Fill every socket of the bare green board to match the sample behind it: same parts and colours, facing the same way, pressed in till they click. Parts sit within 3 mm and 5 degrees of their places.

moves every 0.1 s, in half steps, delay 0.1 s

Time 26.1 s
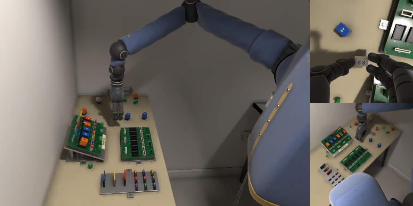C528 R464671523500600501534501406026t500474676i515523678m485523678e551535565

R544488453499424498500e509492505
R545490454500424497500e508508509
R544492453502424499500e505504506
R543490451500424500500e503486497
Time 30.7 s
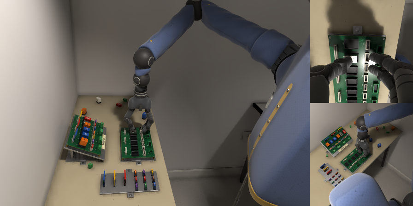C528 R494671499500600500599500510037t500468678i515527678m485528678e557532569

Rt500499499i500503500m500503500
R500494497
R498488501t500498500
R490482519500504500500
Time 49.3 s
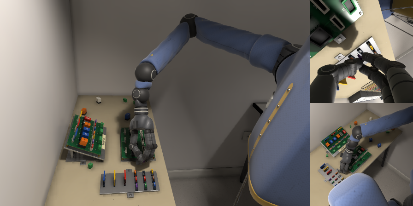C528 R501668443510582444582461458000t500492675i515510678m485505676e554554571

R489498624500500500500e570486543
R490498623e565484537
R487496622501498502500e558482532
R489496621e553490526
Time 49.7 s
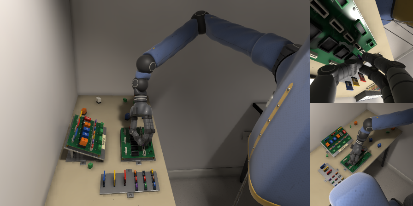C528 R499668469510582443582461458000t500492675i515510678m485505676e569551580

R490496623e548486523
R492498621e542490519
R488496614501500502500e530486511
R492506590
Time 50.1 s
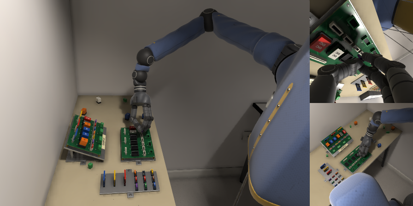C528 R496667495509582443583462459000t500492675i515510678m485505676e580548585

R496510561
R500510528
R499502508
hold
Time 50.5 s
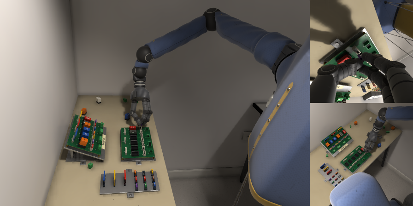C528 R495669509509582443583462459000t500492675i515510678m485505676e584548586

hold
R502504496
R501510494
R502516493t500508497i500489495
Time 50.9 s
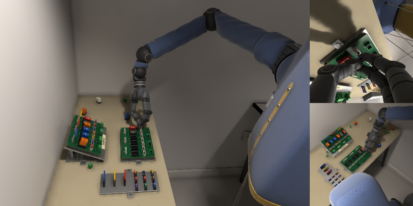C528 R495670509509582443583462458000t500492675i515510678m485505676e584548586

R501514494
R502508496
hold
hold
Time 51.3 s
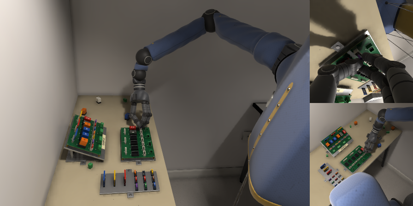C528 R495673509509582443583462458000t500493676i515510678m485505676e583549586

hold
R500500497t500513493i500484493m500491496
R497502497t500518491i500481491m500488494
R496502495m500488494
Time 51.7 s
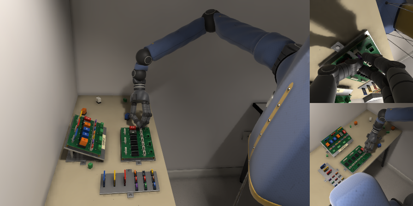C528 R495673509509582443583462458000t500493675i515509678m485505676e582549586

R496502495i500480490
hold
hold
R496504498494502499500
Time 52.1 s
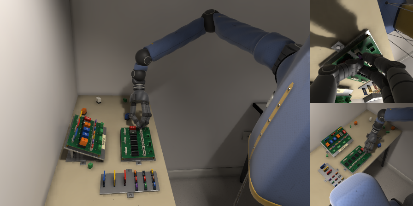C528 R495673509509582443583462458000t500494675i515510677m485504676e582550586

R494506499489502499500
R496508501487500500500
R497510500487500500500
hold
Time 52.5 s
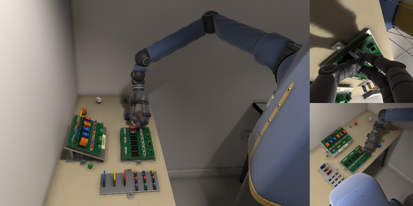C528 R494674509510578439582459460000t500494675i515510677m485504676e582552586

hold
hold
R501508494
R501510494500500500500
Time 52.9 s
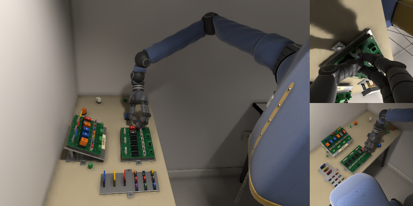C528 R494674509510576436582457462000t500494675i515511677m485504676e582553586

R501514494501500494500
R501514494501500489500
R498514494502500490500t500518490i500481493
R499512493
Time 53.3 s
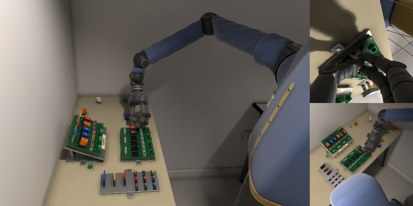C528 R494675509513576436580453462000t500495675i515511677m485504676e579553585

R502512493500500500500
hold
hold
R503504495t500512494i500485495m500491496
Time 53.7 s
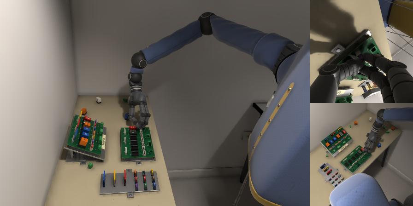C528 R494675509515575436579451462000t500496674i515512677m485504676e577553584

R503498495t500504498i500494499m500497499
R503496495t500499500i500501500m500501500
R503494495t500498500i500502500m500502500
R503488495t500497500i500504500m500503500
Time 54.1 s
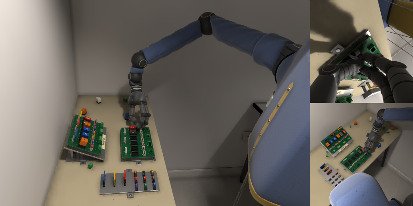C528 R494675509515576436579452461000t500494675i515512678m485505676e578553584

R503480495i500504500m500503500
R502482496t500498499
Rt500496500i500501500m500504501
Rt500495501i500498500m500504501
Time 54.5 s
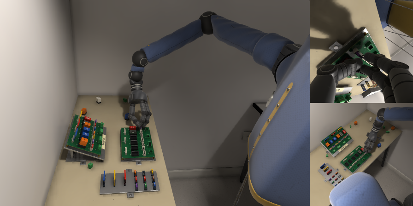C528 R494672508515576436579452461000t500491675i515516678m485508676e579552585

Rt500495501m500504501
Rt500496501m500503501
hold
R502494499t500498501i500501500m500503501
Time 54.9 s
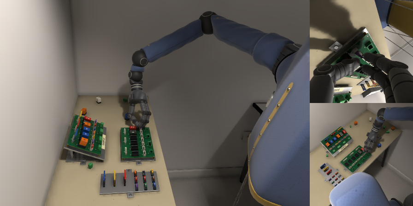C528 R494672509515575436579452462005t500486676i515514678m485513677e579552585

R502490499
R503486485e496490498
R506482464501500502500t500499500e496494495
R507484434e493500498
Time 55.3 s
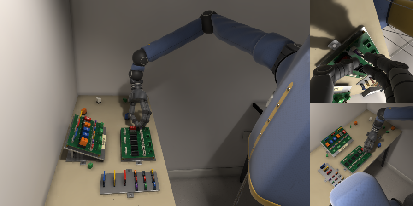C528 R495670507515576436579452461008t500484676i515515678m485515678e580551585

R512490404504500502500
R513496385
R514500376503500503500
R514500376503500503500e462516482
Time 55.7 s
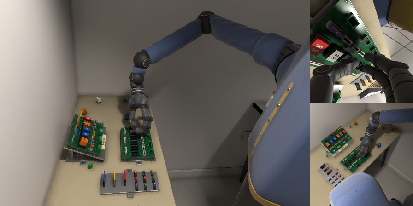C528 R497669487514577438579454460009t500483676i515515678m485515678e576552584

R516498375503500503500e455512477
R513498375503500503500e449514473
R514498376503500503500e446518470
R515500378503500503500e442518465
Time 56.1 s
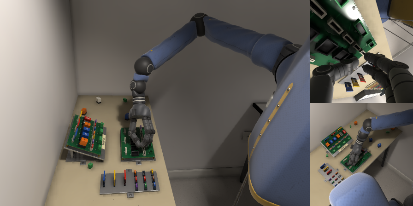C528 R499670462513579440580456460009t500483676i515515678m485515678e567554579

R516498375503500503500e436516457
R515500378503500503500e433514454
R515500381503500503500
R514504398503500503500
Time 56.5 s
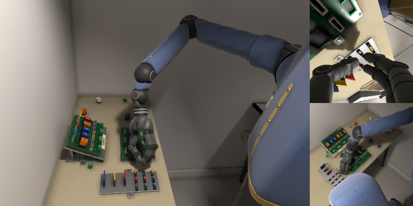C528 R502670437512581443581459459009t500483676i515515678m485515678e552557569

R510510421
R506510454
hold
R502498496
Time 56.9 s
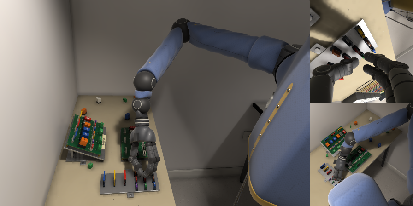C528 R503672424511582444582460458009t500483676i515515678m485515678e542560561

hold
R500498497501500502500
hold
hold
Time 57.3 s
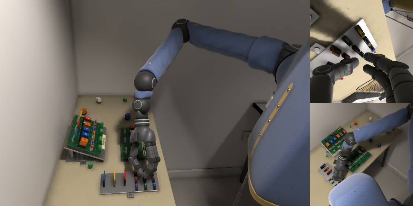C528 R503672424511582444582461458009t500483676i515515678m485515678e542561561

R500510497
R502520499
R502526499e497514500
R502522499
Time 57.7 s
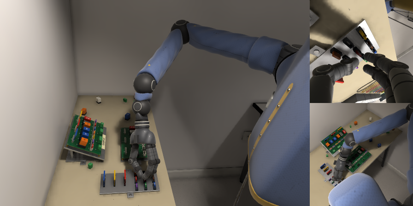C528 R503675424511582444582461458009t500483676i515515678m485515678e541562560

R500514497
hold
R502500499
hold
